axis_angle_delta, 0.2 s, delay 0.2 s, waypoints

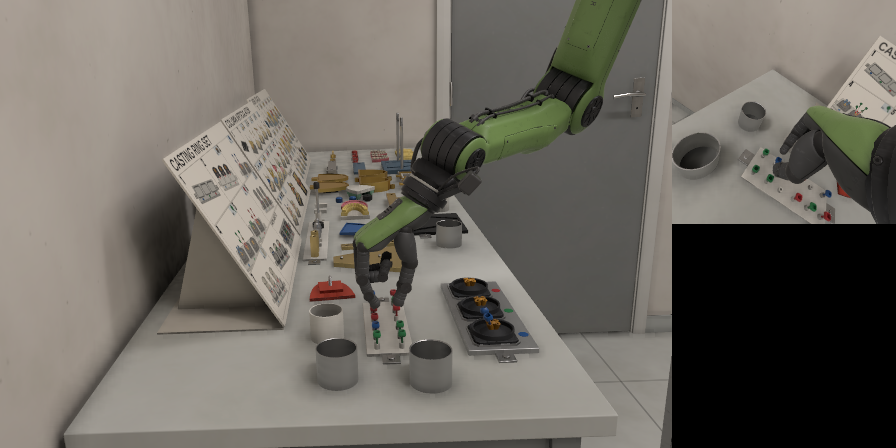R 445 -322 69, 5 9 -99, 81 -58 -2, 7, tips 15 31 124, 15 63 125, 6 43 74, -10 40 66. Base. Camera 985 229 406, -61 -74 -28, -76 65 -4

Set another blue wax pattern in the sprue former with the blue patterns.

position: 0.9 -1.4 -3.3; rotation: 0.41 -0.71 -0.57 2.5; gripper: 0.7; thumb: -0.1 0.0 0.0; index: -0.1 0.0 0.1; middle: 0.0 0.0 0.0; ring: 0.0 0.0 0.0
base: 0.0 0.0 -0.1
